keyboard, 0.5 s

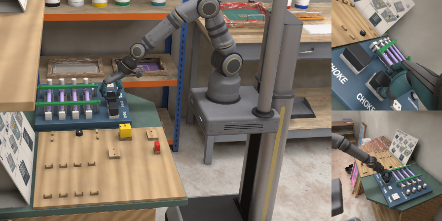R -171 903 1836, -1 100 3, -98 -1 -21, 27, tips 14 20 104, 20 60 105, 4 60 105. Base. Camera 969, 2 46 89, 100 -5 0

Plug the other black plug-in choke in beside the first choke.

> a1 r7 x15 thumb -3 -11 8 index 0 8 4 middle -1 5 1
